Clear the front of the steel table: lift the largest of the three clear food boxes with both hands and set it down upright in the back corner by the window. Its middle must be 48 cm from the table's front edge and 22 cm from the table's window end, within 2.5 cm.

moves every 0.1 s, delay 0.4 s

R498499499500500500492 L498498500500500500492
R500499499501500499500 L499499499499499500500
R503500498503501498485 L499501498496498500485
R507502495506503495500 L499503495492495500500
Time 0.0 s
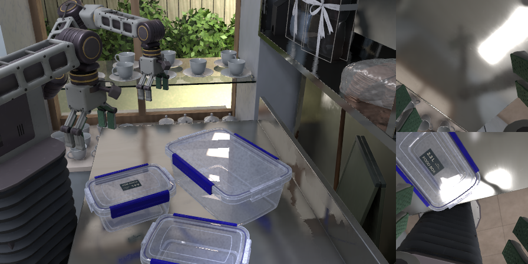C526 R434609459500600499460499409112e373567380 L459626577499600500459499409112e376565634

R512503493509504493490 L500505493489493499490
R518505490511504492500 L501508491487491499500
R525507488512504491491 L502512489485491500490
R531510486512505490500 L503515486485491500500
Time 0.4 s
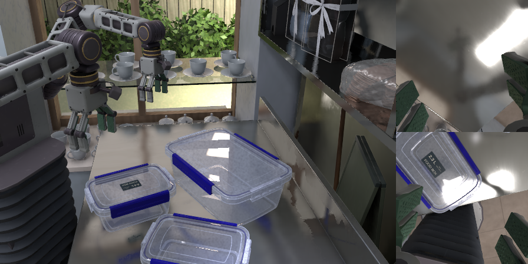C526 R436610458503600504458505410095e372569378 L460627576499600493462493408097e375566635

R536512484512505490490 L504517483485490500491
R538514483512505491500e496521490 L504517481485490500500
R540515482512505491490e497520492 L504517480485491499491
R541515483512505490500 L504516479484491499500
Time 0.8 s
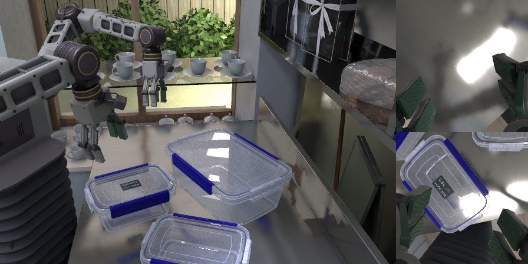C526 R445613454515597519454524414080e369574372 L461632572501597474473476407081e372568636

R541515484512505490491 L505514478484490499491
R541516486512505490500 L506512476485490499500
R542517487512505490497 L506510475485491500497
R542518489512505490500 L506507474485491500500
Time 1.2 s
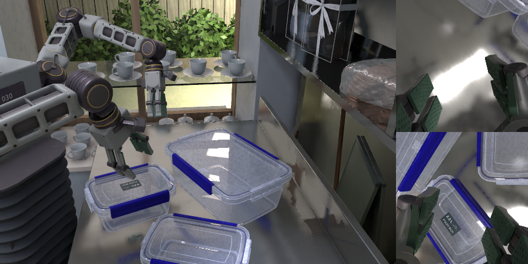C526 R465621446531588536453547426064e367586367 L463641562508587451488452413066e371573638

R541519492512505490500 L507503473485490499500
R538518496512505490500e510526507 L506499473485490499500e505507503
R535518499513506490500e510526508 L505495475485491499500e506510503
R531517502513506490500 L504493479484491499500
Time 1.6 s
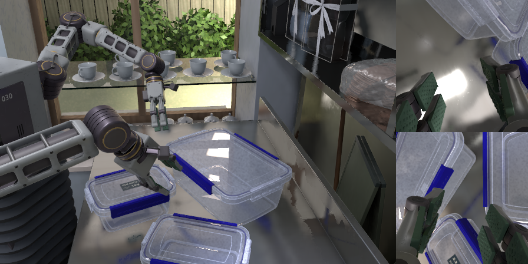C526 R484629441545575549456566439054e370598367 L467647551516573434501433426056e373578640

R526515505512505490500 L504491482484491499500
R519513507511505490500 L503492487486491500500e498523505
R514510507511505491500 L502493490487491500500e495526505
R509506506509504493500 L501494492489493500500e496522504
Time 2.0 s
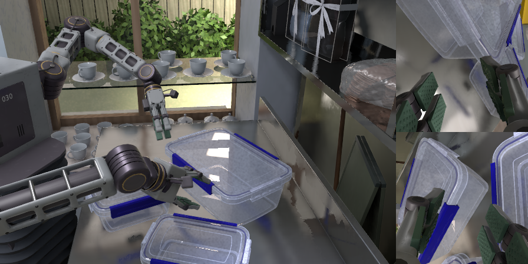C526 R500637440559557557462582457054e373610370 L470646540528556422509418444056e374583641

R504504505506502496500 L500495495493496500500e499516502
R502500502503501497500 L499496497497498499500e502509500
hold
R498498500 L499498499500500500500
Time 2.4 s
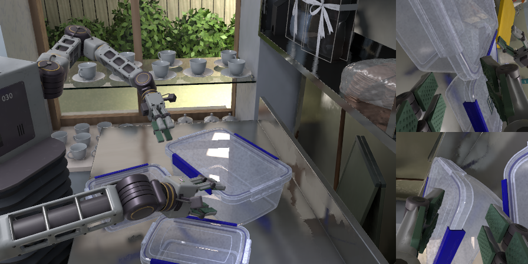C526 R507642443568542561469591471054e374618372 L472644535537542417515409461056e373591643

L499499500
hold
hold
L498498499
